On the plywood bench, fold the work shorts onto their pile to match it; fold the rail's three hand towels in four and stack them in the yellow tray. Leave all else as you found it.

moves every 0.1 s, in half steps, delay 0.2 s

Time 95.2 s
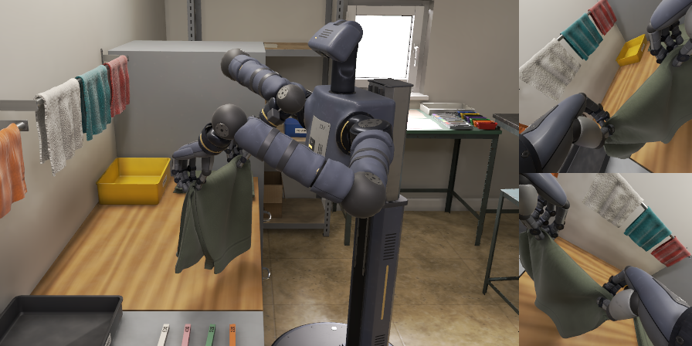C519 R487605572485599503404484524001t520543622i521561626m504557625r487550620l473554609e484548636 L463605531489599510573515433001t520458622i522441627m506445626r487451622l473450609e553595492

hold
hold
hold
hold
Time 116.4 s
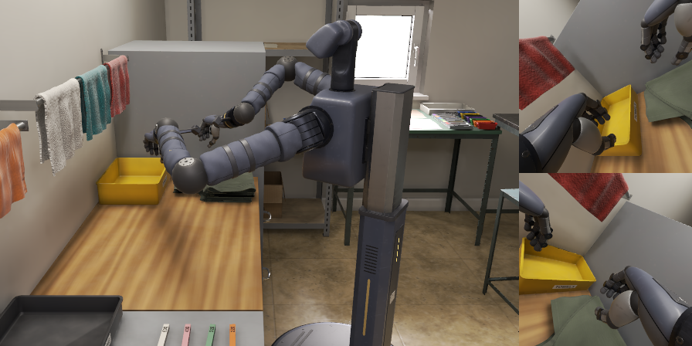C519 R449627698466590528430456556026t515526624i521567626m504567625r487568621l472570609e520565733 L414632665482592536540540418027t515474624i521432625m504432625r487432622l473430609e462610551

R502498500 B500500564
B500500555
L502500502 B500500543
R501500504 B500500527
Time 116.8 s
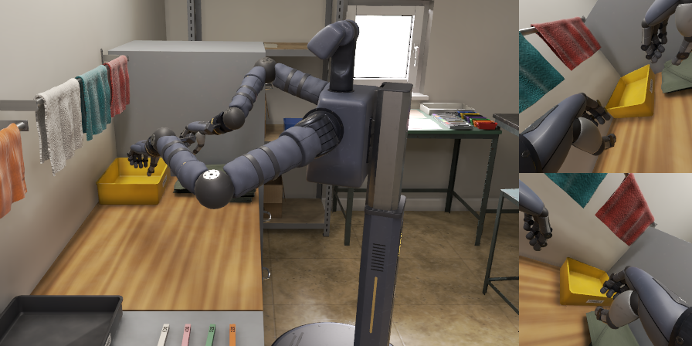C519 R438627671461590520420456541026t515526624i521567626m504567625r487568621l472570609e501565720 L410632632475592531556540428027t515474624i521432625m504432625r487432622l473430609e480610531

L501500506 B500500511
R501500506 L501500508500502500500
hold
hold
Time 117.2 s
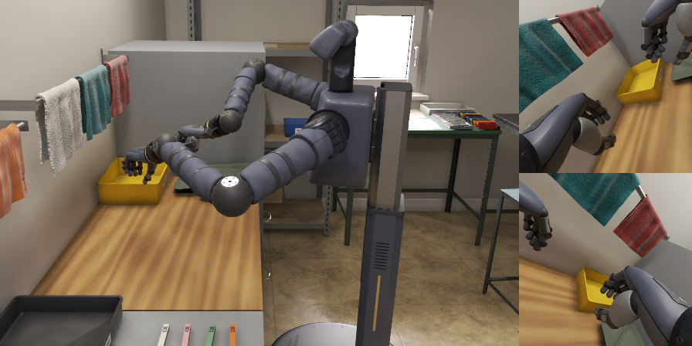C519 R436627662460590518417456536026t515526624i521567626m504567625r487568621l472570609e497565717 L411632621473591530561540432027t515474624i521432625m504432625r487432622l473430609e485610527

hold
hold
hold
L500498500
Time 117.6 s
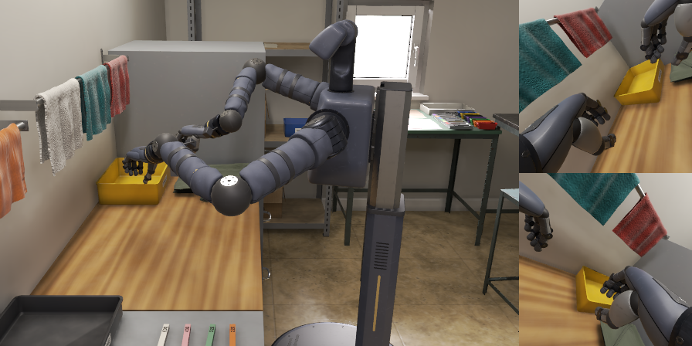C519 R436627662460590518418456536026t515526624i521567626m504567625r487568621l472570609e497565717 L411632622473591530560540431027t515474624i521432625m504432625r487432622l473430609e484610527

hold
R500500500
hold
R499490506500498500500i500501500m500501500 L501490504
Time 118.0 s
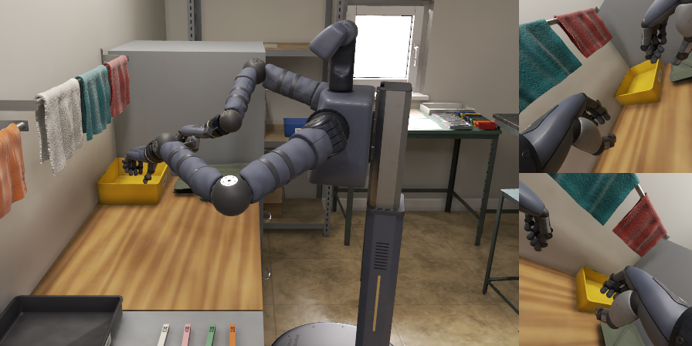C519 R436627662460590518418456536026t515526624i521567626m504567625r487568621l472570609e497565717 L411632622473591530560540431027t515474624i521432625m504432625r487432622l473430609e484610527

R496474516500496502500 L500472512502496502500
R488452527501492506500t500498500i500502500m500502500r500502500l500502500 L501446524503492505500t500502500i500498500m500498500r500498500l500498500
R483434538501490506500e534466545 L501424535505490505500
R479424548501488506500t500497500i500503500m500503500r500503500l500503500e543462553 L502414541505490507500t500503500i500497500m500497500r500497500l500497500
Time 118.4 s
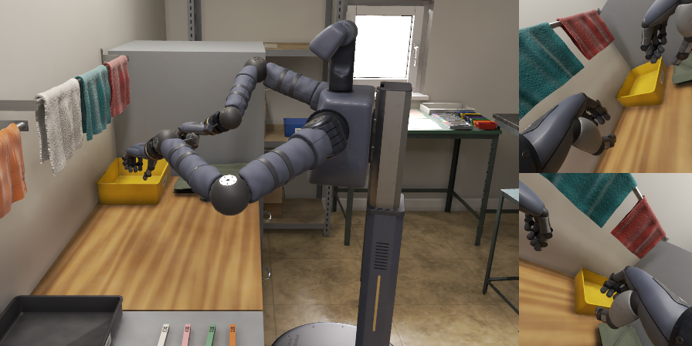C519 R434622665458589517417454533027t515526624i521568626m504568625r487568621l472570609e500562721 L411626624471591531561542433027t515474625i521432625m504432625r487432622l473430609e483609528

R477420549503486508500i500502500e547466555 L502412541505488507500
R475422547503486508500t500497500i500503500m500503500r500503500l500503500e545474551 L500412540505488507500t500503500i500498500m500497500r500497500l500497500
R473424549501488508500e546478549 L500414540505488507500l500498500
R471424548501488508500t500497500i500502500m500502500r500503500l500503500e544482545 L500418540505488507500t500503500i500498500m500498500r500498500l500498500
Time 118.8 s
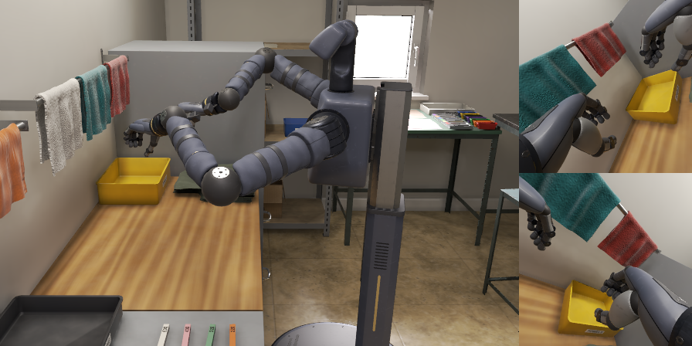C519 R429605675452586514417450524033t515523624i521571626m504571625r487572622l472573609e509555732 L411607633464588531565548440033t515477625i521429625m504429625r487428622l472426609e476606536

R471426550503486508500e543486540 L500420542505488507500
R469428550503486508500t500497500i500502500m500502500r500502500l500502500e539492538 L500422542505488507500t500503500i500497500m500498500r500498500l500497500
R469428550501486508500i500502500e536494533 L498422542505488507500m500498500
R467428550501486508500t500497500i500503500m501503500r500502500l500503500e532496529 L498424544505488507500t500503500i500497500m500497500r500497500l500497500
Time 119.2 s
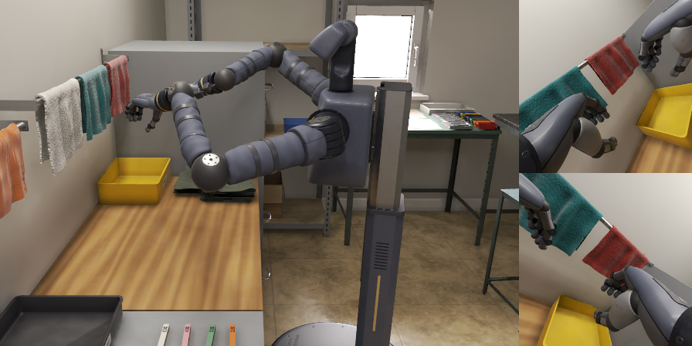C519 R423591684446584511418445516038t515520624i521573626m504573625r487574622l472576609e516552739 L410592641458585531567552447038t515480624i521427625m504427625r487426622l472425609e471601543

R467430550501488510500l500502500e529496522 L498428544505488507500
R466432552501488510500t500498500i500503500m500503500r500503500l500503500 L498430544507490507500t501502500i500498500m500497500r500497500l500498500
R464430556501488510500 L496428544507488507500
R461428559501490510500t500498500i500502500m500502500r500502500l500502500 L492424545505488509500t500502500i500498500m500498500r500498500l500498500
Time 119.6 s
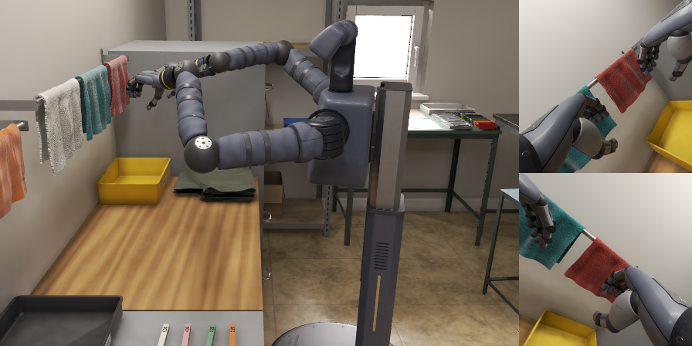C519 R415574696440580505421439507044t515517624i521576626m504576625r487577622l472579609e524551746 L409574651451582531569558456044t515483624i521424625m504424625r487423622l472421609e464592558

R463424565501492510500e512490504 L483422548505488511500t500502500
R460422567501492510500t500497500i500502500m500502500r500502500l500502500e506488497 L473422549504488513500t500503500i500498500m500498500r501498500l500498500
R458422569501492510500e499490492 L467424550506486513500t500502500
R455428564501492510500t500498500i500502500m500502500r500503500l500502500e488496486 L461428549506486513500t500502500i500498500m500498500r500498500l500498500
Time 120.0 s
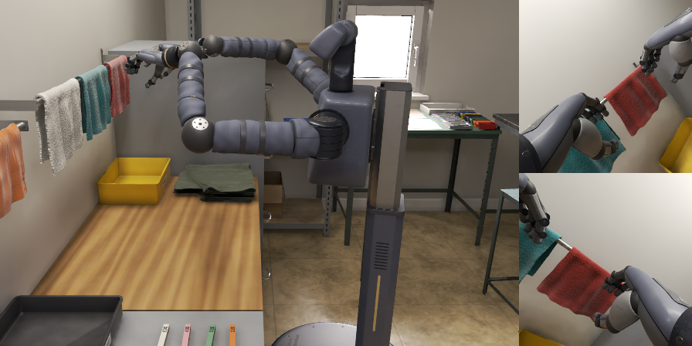C519 R407558709434575501425434502048t515515624i521578626m504579625r487579622l472581609e527550747 L405558661443577529568564464049t515485624i521422625m504421625r487421622l472419609e462582573

R451434560500492512500e476502483 L455436548506488513500
R449450549500492512500t500498500i500502500m500502500l500502500 L451450544504488513500t500502500i500497500m500498500r500498500l500498500
R447466533500492512500 L448468539504486513500l500498500
R443492518501494508500 L445494533505490509500
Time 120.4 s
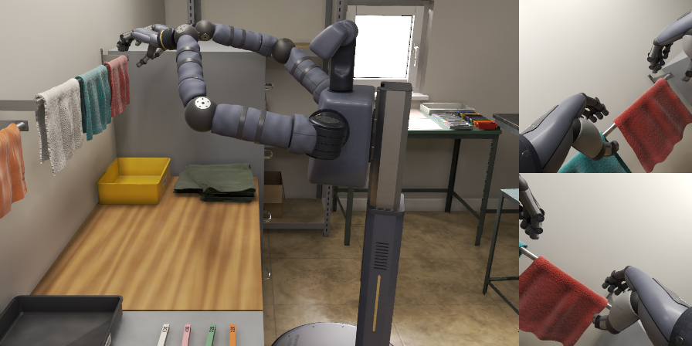C519 R396544722428570497430428497052t514513624i521580626m504581625r487581621l472583609e522550743 L396544671434570526565571473053t515487624i521420625m504419625r487419622l472417609e463573588

R436522507 L442522528503496505500
R438542497 L443542520502498502500e502510529
R449548493 L452548513
R468536496 L469536506
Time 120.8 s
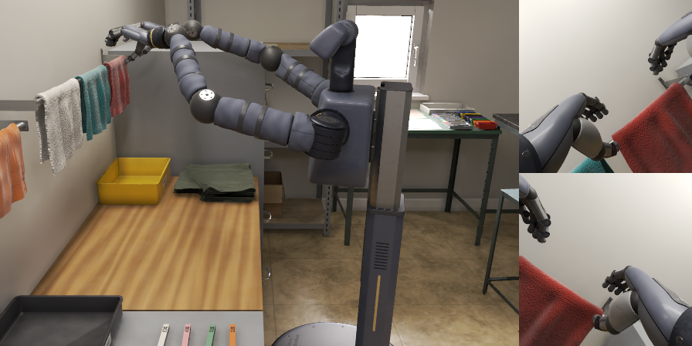C519 R384547724426568495433426495054t514512624i521581626m504582625r487582621l472584609e510558736 L384547678430567524564574478055t515488624i521418625m504418625r488418622l472415609e465573598

L490518503
R502500500500500502500
hold
R500500500
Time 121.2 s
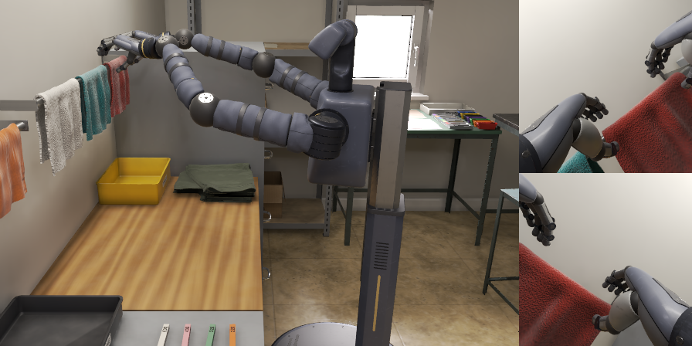C519 R379551723426567495433426495054t514512624i521581626m504582625r487582621l472584609e507561733 L380552679430567524563574478055t515488624i521418625m504418625r488418622l472415609e464575599

hold
hold
R494504501t501503500i500499500m500499500r500499500l501498500 L494504503t500497500i500502500m500501500r500502500l500502500
R488510500t501511499i500495499m500497499r500496500l501496500 L487510506t501489499i500505500m500503500r500504500l500505500
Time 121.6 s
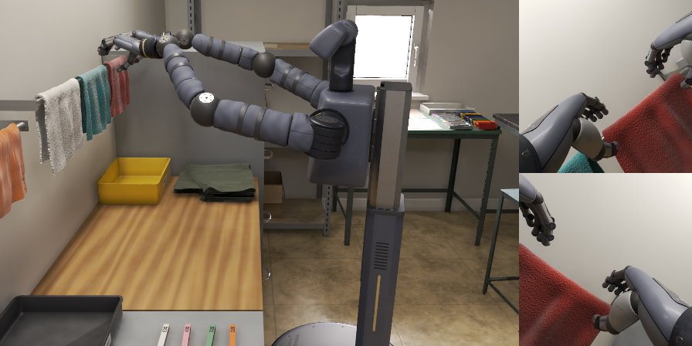C519 R379552723426567495433426495054t514512624i521581626m504582625r487582621l472584609e507561733 L380552679430567524563574478055t515488624i521418625m504418625r488418622l472415609e464575599

R484514500t501504500i500498500m500499500 L485514508t500497500i500501500m500501500
R482516501t501515498i500492499m500495499r500496500l500496500 L483516508t501486498i500508499m500505499r500504500l500504500
R482516501t500499500i500497500m500497500 L483516506t499501500i500503500m500503500
R484514500t500506500i500496500m500498500r500496500l500495500 L485514506t500493499i500504500r500504500l500504500
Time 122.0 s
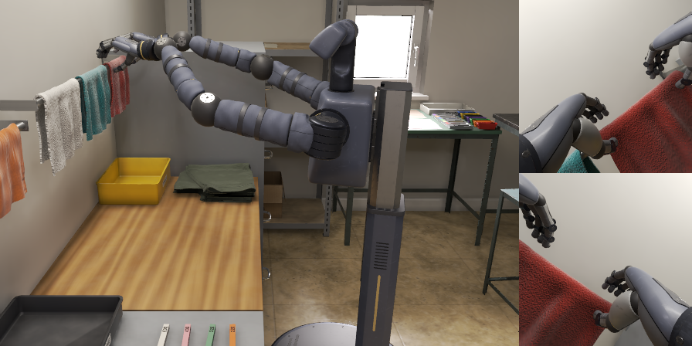C519 R376554724426567495433426495043t516520624i521577625m504579625r487578622l473580609e504564730 L377554680430567524563574478044t515480624i521422625m504421625r488422622l472421609e465575601

Rt499494501i500501500m500498500r500499500l500499500 L491508505t499505501i500500501m500502501r500501500l500501500
R498502500m500499501
Ri500501500 Lm500501500
Lt500502500
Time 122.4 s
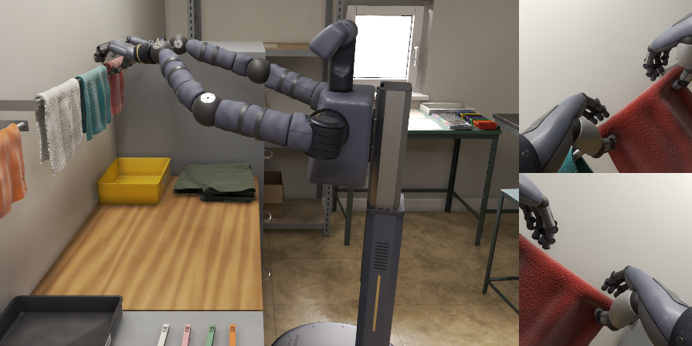C519 R374556724426567495433426495040t515520624i521575625m504576625r487575622l473577609e501566727 L374556681430567524563574478040t515480624i521425626m504424626r488425622l472423609e465576603

hold
hold
hold
R500498498
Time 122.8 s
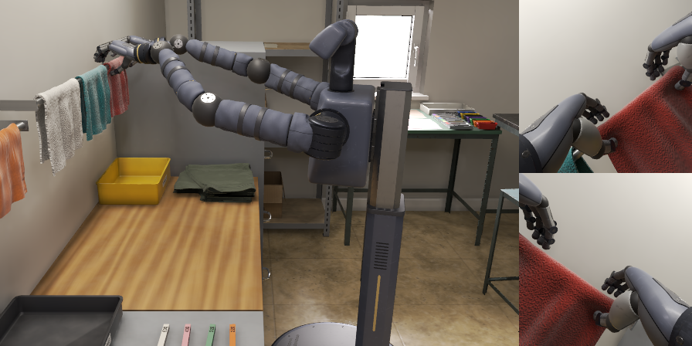C519 R374556724426567495433426495042t515518624i521575625m504576626r487576622l473578609e501566727 L375556681430567524563574478042t515481624i521425626m504425625r488424622l472423609e465576603

hold
hold
hold
hold
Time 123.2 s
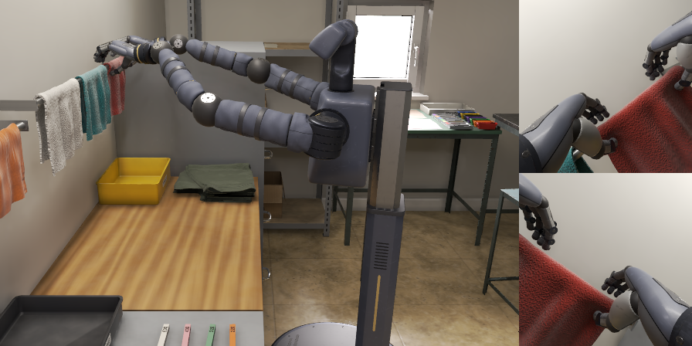C519 R374556724426567495433426495042t515518624i521575625m504576626r487576622l473578609e501566727 L375556681430567524563574478042t515482624i521425626m504425625r488424622l472423609e465576603

Rt500505500i500496500m500494499r500495500l500496500 Lt500495500i500506500m500505500r500506500l500504500
hold
Rt500505500i500496500m500495500r500495500l500496500 Lt500495500m500505500l500504500
Rt500502500i500499500m500500501r500495500l500495500 Lt500497500i500502500m500501500r500506500l500507500
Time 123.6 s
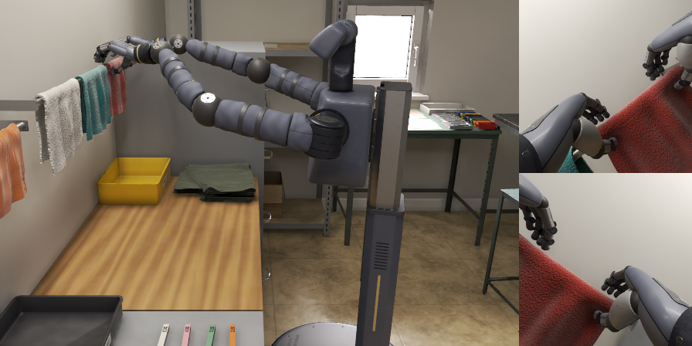C519 R374556724426567495433426495035t515522624i521572625m504572625r487572622l473575609e501566727 L375556681430567524563574478035t515478624i521430626m504428625r488429622l472426609e465576603

Rt501506499i500497500m500499500r500495500l500495500 Lt501493499i500504499m500502500r500506500l500507500
Rt500501500i499500500 Lt500499500i501500500m500501500r500499500l501500500
Rt500505499i500498500m500498499r500497500l500497500 Lt500496500i500505500m500505500r500506500l501506500
Rt500503500i500496500m500495500r500495500l500495500 Lt500496500m500505500
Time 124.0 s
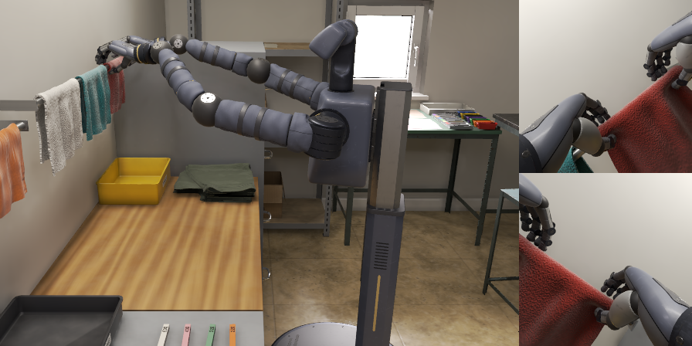C519 R374556724426567495433426495030t515525624i521570625m504570625r487567622l472569609e501566727 L375556681430567524563574478028t515475624i521433625m504431625r488434622l472432610e465576603

Rt500504500r500495500l500495500 Lt500495500i500505500m500505500
Ri500496500m500496500r500495500l500494500 Lt500494500i500506500m500505500r500506499l500506500
Rt500505500i500496500m500495500r500495500l500494500 Lt500494500i500506500m500505500r500506500l500506500
Ri500496500r500495500l500494500 Lt500498499i500507499m500505500r500506500l500506500
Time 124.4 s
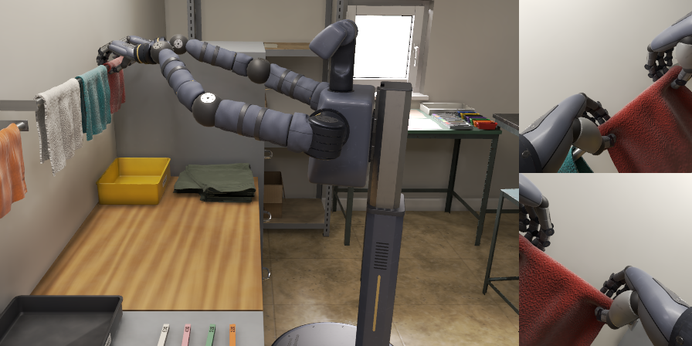C519 R374556724426567495433426495025t515526624i521566625m504565625r487561622l472564609e501566727 L375556681430567524563574478022t515474625i521437626m504437625r488440622l473438610e465576603

Rt500506500i500496500m500496500r501494500l500494500 Li500504499m500505500r500505500l500506500
Rt500502499i500496500m500495500r501494500l500494500 Lm500505500r500506500l500506500
Rt500502499i500496500r501493499l500494500 Lm500506500r500506500l500506499
Ri500495500m500495500r500497499l501494500 Lm500506500r500506499l500505499
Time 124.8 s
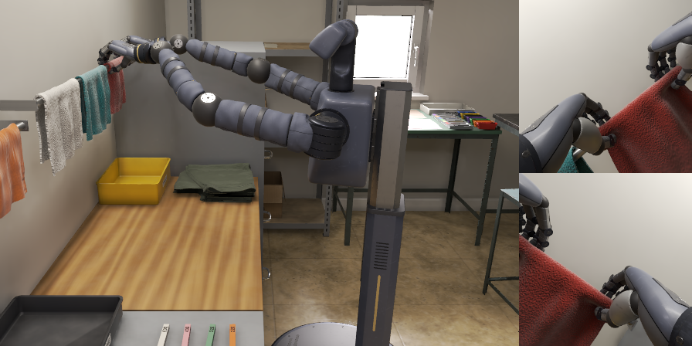C519 R374556724426567495433426495020t515525625i521561625m504560625r487558623l472556610e501565727 L375556681430567524563574478020t515475625i521438626m504442626r488447622l472446610e465576603

Ri500495500m500495500l501494499 Lm500507499
Ri500495500m500494500 Lm500508499
Ri500493499m500493499l501497499 Lt500495499m500504498r501500499l500499500
Ri500492499m500492498 Lt500490498i500506498m500504497r501501499l500498500
